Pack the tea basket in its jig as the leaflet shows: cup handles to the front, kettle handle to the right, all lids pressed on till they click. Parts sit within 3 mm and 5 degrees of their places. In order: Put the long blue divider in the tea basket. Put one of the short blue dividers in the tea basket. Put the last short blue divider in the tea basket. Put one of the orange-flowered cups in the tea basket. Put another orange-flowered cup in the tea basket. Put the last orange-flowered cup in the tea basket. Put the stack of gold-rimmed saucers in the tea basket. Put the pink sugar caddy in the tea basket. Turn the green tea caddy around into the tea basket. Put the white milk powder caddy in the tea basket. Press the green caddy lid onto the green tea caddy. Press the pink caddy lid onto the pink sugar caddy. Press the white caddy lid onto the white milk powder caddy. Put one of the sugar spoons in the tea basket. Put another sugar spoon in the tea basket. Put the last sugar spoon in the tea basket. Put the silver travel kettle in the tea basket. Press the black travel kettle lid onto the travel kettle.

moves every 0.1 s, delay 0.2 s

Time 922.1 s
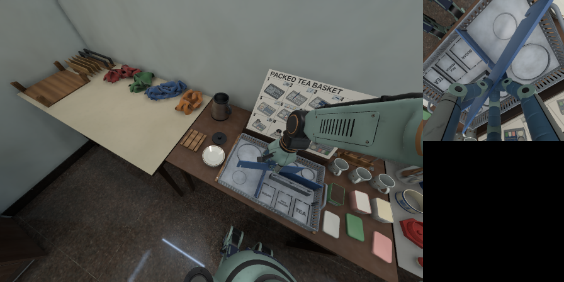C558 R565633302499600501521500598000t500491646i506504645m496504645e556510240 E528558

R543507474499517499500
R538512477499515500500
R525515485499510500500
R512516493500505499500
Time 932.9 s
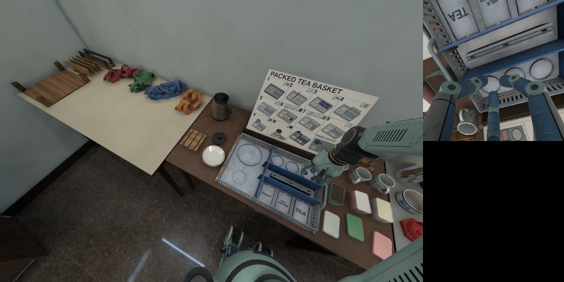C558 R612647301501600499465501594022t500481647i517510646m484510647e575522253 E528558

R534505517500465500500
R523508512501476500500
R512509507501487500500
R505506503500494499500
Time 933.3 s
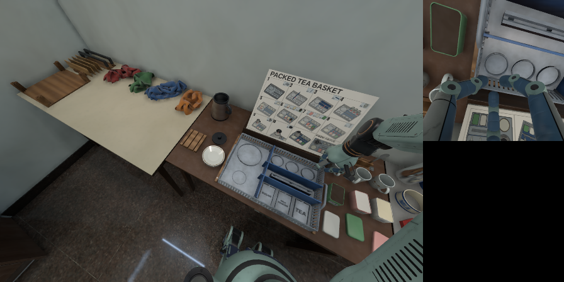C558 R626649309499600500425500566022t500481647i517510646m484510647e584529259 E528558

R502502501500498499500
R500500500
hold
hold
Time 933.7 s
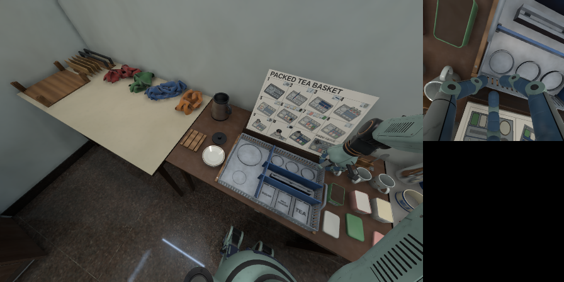C558 R628651309500600500421500561022t500481647i517510646m484510647e585531260 E528558

B499495500
B497488499
B495480499
B493474498
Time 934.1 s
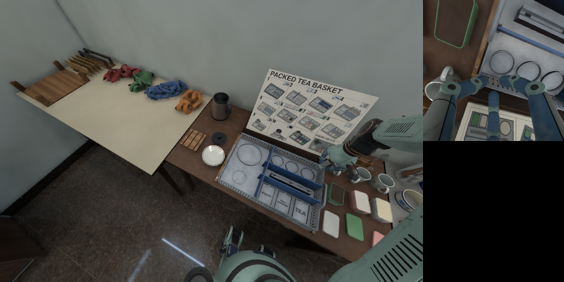C558 R628650309500600500421500562022t500481647i517510646m484510647e585531259 E528558

B492470498
B492470498
B493473499
B494478499
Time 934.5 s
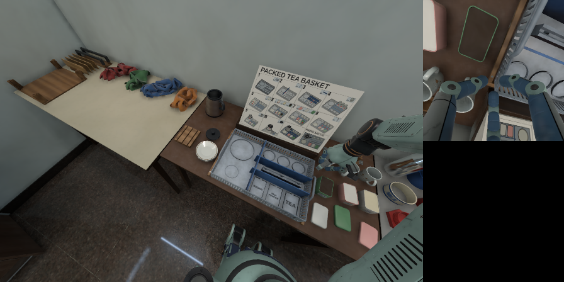C558 R627651310500600500421500562022t500481647i517510646m484510647e584531260 E528558

B496485499
B498492499
hold
hold
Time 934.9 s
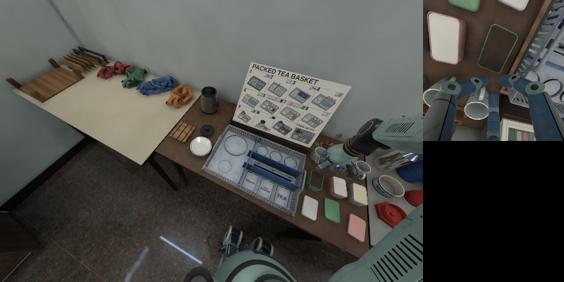C558 R627651310500600500421500562022t500481647i517510646m484510647e584531260 E528558

hold
hold
hold
R509500505
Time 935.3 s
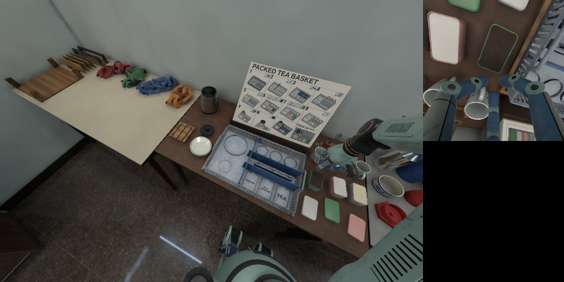C558 R627651309500600500421500562022t500481647i517510646m484510647e585531260 E528558

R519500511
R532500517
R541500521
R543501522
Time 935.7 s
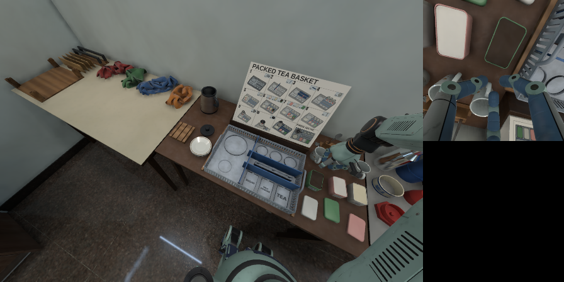C558 R635650314500600500421500562022t500481647i517510646m484510647e589535262 E528558

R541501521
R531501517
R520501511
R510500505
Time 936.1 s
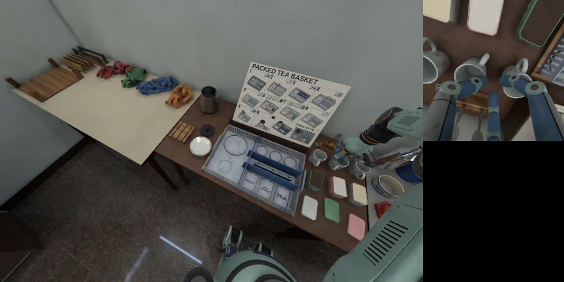C558 R652651322499600500421500561022t500481647i517510646m484510647e598549267 E528558

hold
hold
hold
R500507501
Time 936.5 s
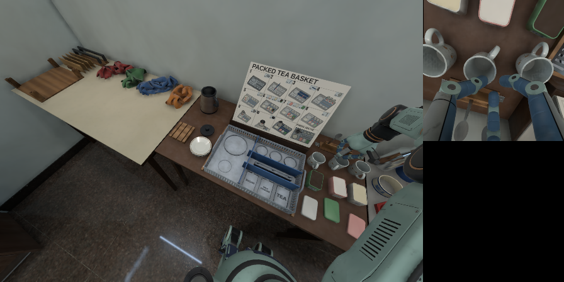C558 R655651324500600500421500561022t500481647i517510646m484510647e599551268 E528558

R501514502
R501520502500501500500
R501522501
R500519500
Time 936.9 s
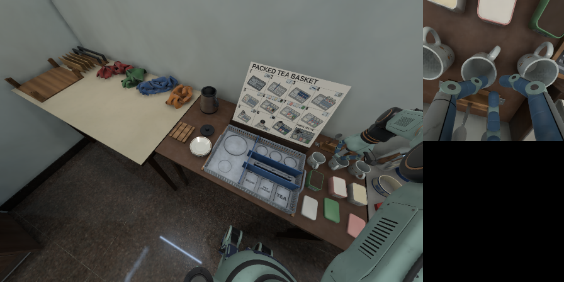C558 R655656324500600500422500562022t500481647i517510646m484510647e600554269 E528558

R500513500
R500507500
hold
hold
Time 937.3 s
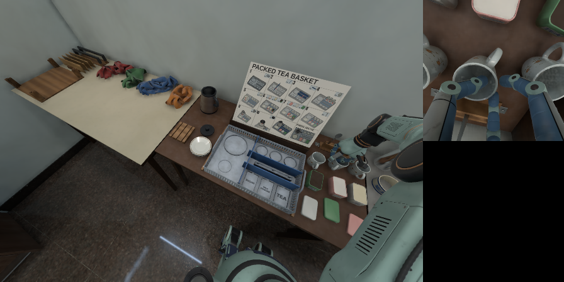C558 R655662324500600500422500562022t500481647i517510646m484510647e601557270 E528558

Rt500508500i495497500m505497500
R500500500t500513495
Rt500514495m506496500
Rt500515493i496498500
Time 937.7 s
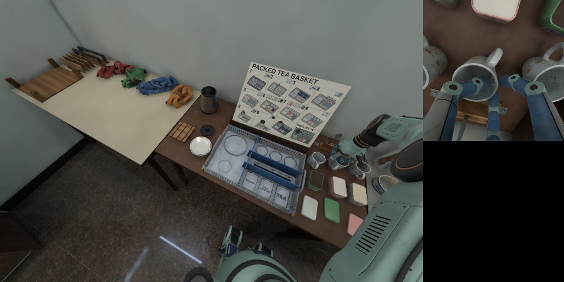C558 R655662324500600500422500562013t500488646i514508647m486508647e601557270 E528558

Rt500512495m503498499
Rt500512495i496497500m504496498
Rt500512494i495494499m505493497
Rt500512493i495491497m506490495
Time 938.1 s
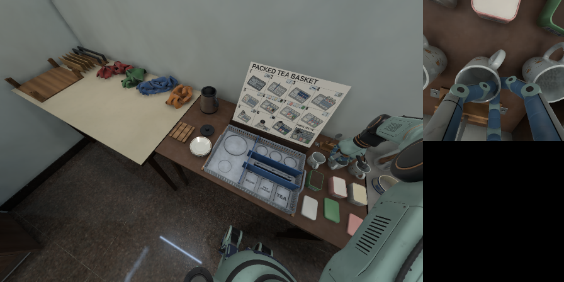C558 R655662324500600500422500562006t500497643i512509648m489509648e601557270 E528558

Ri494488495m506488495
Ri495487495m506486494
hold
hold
